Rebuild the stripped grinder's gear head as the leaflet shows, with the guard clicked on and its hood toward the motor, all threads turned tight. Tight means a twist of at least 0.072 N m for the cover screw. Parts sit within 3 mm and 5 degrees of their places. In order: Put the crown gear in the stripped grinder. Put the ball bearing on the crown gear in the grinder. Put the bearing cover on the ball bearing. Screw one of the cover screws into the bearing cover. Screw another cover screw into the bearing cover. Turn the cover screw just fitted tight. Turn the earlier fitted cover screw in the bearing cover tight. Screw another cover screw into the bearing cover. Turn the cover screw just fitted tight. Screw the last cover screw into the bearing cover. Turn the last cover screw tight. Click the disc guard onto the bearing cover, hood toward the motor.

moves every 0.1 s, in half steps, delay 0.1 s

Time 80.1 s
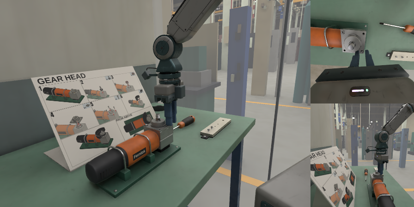C515 R508556393500600500552500585017e567442359

hold
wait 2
R500488500
R500474500500498500500
R498452501500488500500
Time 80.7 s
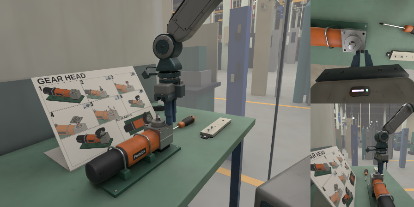C515 R508554393500600500552500585013e567441359

R492440501500476500500
R474444501500468500500
R453458497500466500503
R435480496500464500500
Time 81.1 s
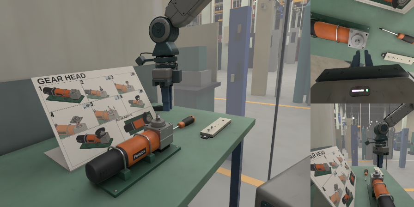C515 R504543393500600500536500593013e571439356

R429500497500464500500
R437524497500464500500
R453544497500464500500
R473554499500466500500
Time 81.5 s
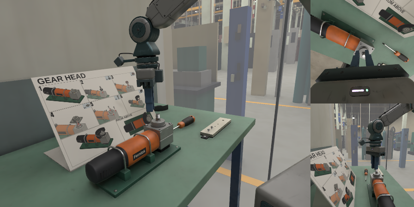C515 R491544392500600500510500599016e563444360

R491556500500472500500
R500544500501482502500
R502528499501490502500
R500512500
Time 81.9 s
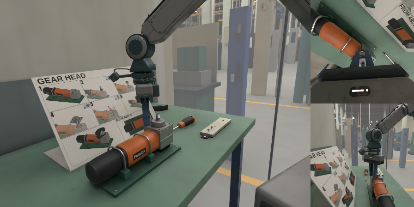C515 R488555392500600500493500600016e558449365

R500504500
hold
hold
R503498516500500500496
R500498530
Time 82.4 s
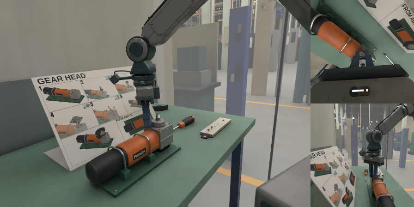C515 R488556392500600500492500600016e558449365

R491498528
R478498519
R481500491503502501500
R493502466
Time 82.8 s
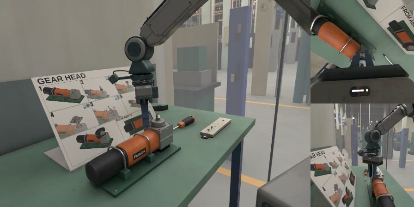C515 R487555392501600498491502600015e556451367

R515502465
R527500481
R520498511
R506498537
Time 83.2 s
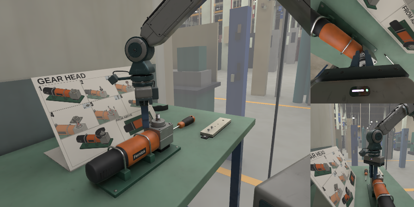C515 R488556391500600501492499600015e558449365

R486498537
R476500520
R481500491
R498502466
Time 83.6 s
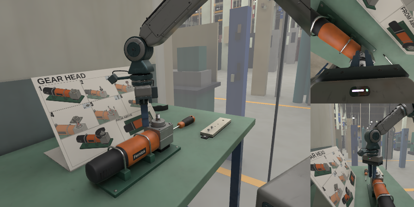C515 R486556392501600499491501600015e556451367

R517502464
R527500481
R520498511
R506498537
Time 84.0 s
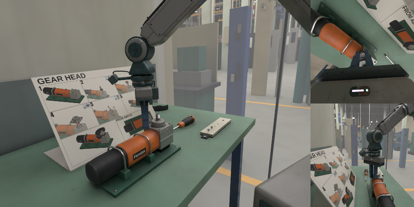C515 R488556391499600501492499600015e558449364

R486498537
R476500520
R480502489
R497502464
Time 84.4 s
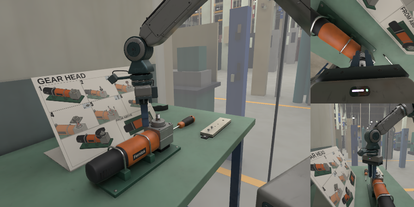C515 R486555392501600499491502600015e556451367

R517502464
R527500481
R520498511
R503498536
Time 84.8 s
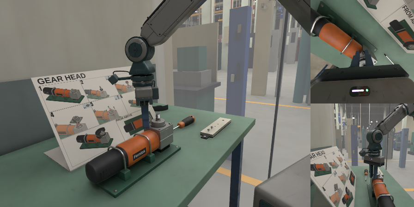C515 R488556391500600501492499600015e558449364

R486498537
R476500520
R481500491
R497502464
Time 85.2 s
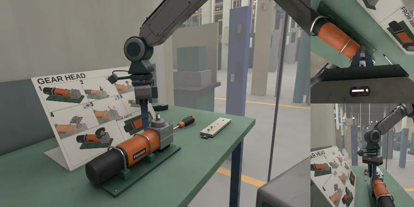C515 R486556392501600498491502600015e556451367

R517502464
R527500481
R520498511
R506498537
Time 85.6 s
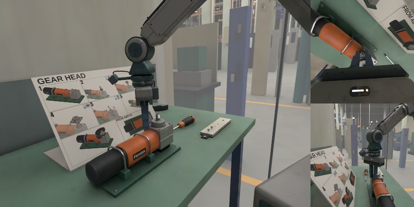C515 R488556391500600501492499600015e558449364

R490498537
R481498526
hold
R494500525
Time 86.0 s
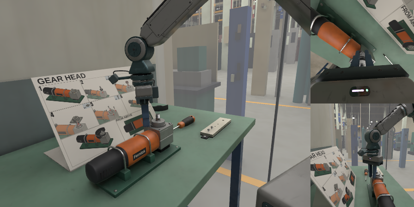C515 R487556392501600498491502600015e556451367

R501500526503502503506
R501500526505502502500
hold
hold
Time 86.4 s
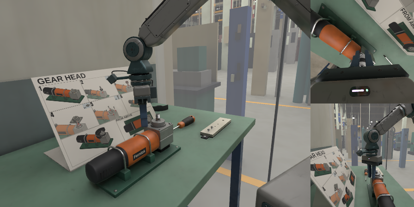C515 R486556392500600497492503600015e556451368

hold
R499500494
R501502467
R510502465504500500510
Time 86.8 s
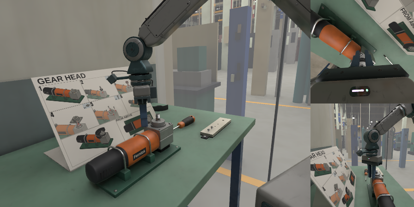C515 R486556392500600498493502600012e556451367

R522500481500498500500
R517498519498498501489
R503498545
R484498542499500498500
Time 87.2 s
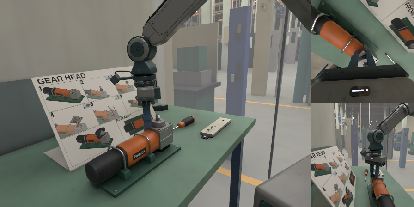C515 R489556391499600500492500600021e558448365

R476500520
R481502491
R500502465
R518502466503502501500
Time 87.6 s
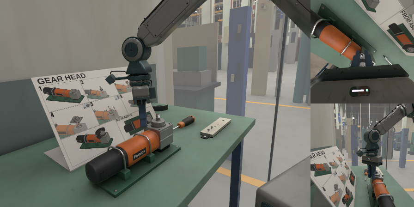C515 R485556392501600499491501600012e556451366

R527500481
R523498512497500499500
R506498537
R490498537
